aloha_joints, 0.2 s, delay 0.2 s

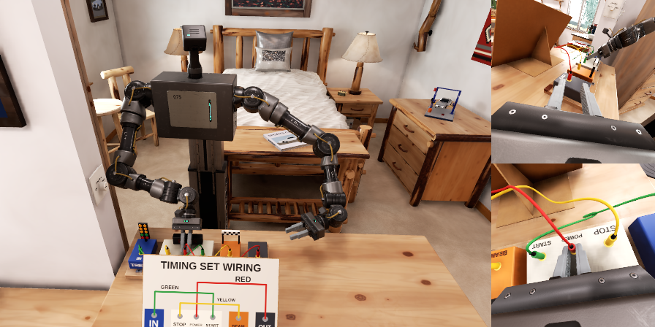R joints 44 7 -86 90 -5 -80 -92, 535 36 907, 69 5 -72, 6 -100 -1, 12. L joints 32 65 -82 63 24 68 -115, 467 446 963, 40 -90 -16, -91 -40 0, 30. Torso joints 882. Base. Camera 1357 321 1796, -86 -6 -51, -8 100 2
[0.553, 1.132, -1.425, 1.097, 0.426, 1.190, -2.006, 0.27, 0.763, 0.122, -1.494, 1.568, -0.086, -1.399, -1.601, 0.11, 0.882, 0.000, 0.000, 0.000]

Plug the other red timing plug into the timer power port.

[0.554, 1.136, -1.427, 1.105, 0.426, 1.187, -2.006, 0.27, 0.738, 0.124, -1.444, 1.581, -0.121, -1.410, -1.622, 0.00, 0.881, 0.000, 0.000, 0.000]
